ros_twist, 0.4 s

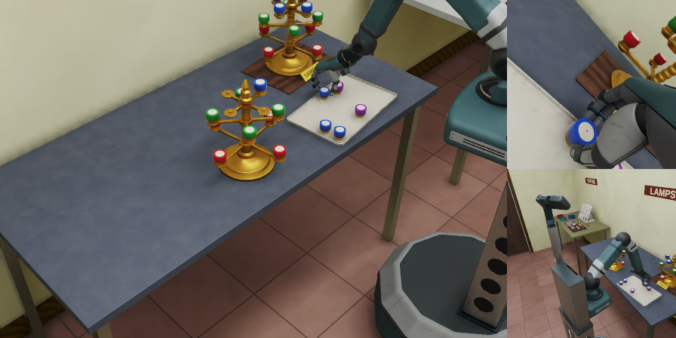R 603 -7 37, 0 0 -100, 100 -4 0, 34, tips 15 23 124, 24 72 125, 7 71 125. Base. Camera -246 1562 1240, 44 -61 -66, -81 -59 0

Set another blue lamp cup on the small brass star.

twist: {linear: {x: 0.001, y: 0.000, z: 0.021}, angular: {x: 0.00, y: 0.00, z: 0.00}}
gripper: {position: 0.017}
thumb: {thumb_x: 0.002, thumb_y: 0.024, thumb_z: -0.007}
index: {index_x: -0.002, index_y: -0.009, index_z: -0.003}
middle: {middle_x: 0.000, middle_y: -0.009, middle_z: -0.004}
cmd_vel: {linear: {x: 0.000, y: 0.000}, angular: {z: 0.000}}
